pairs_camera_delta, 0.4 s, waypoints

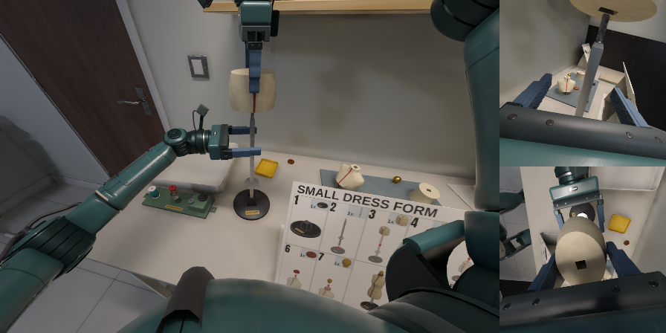R 5 -188 365, 0 75 66, -9 -66 75, 74. L 13 -74 467, 100 -4 6, 7 66 -74, 96. Base. Head -16 41. Camera 547, 0 -75 -66

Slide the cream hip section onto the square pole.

R: position x=+0 y=+44 z=+37 grip=-10 | L: position x=+0 y=+0 z=+0 | base forward=+0 left=+0 turn_left=+0.0
